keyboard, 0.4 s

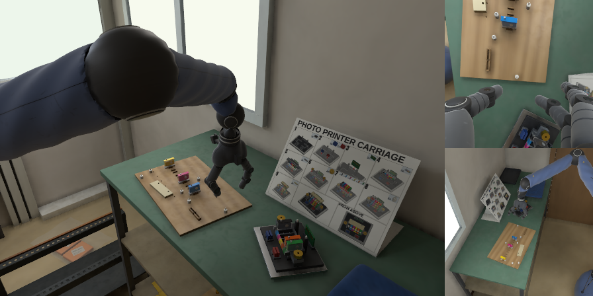R 15 605 880, -2 99 17, 83 -8 55, 86, tips 0 -42 177, 15 90 178, -15 42 178. Base. Camera 736, 0 47 88, 100 1 0

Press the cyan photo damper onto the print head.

> a73 f10 w76 k1 q5
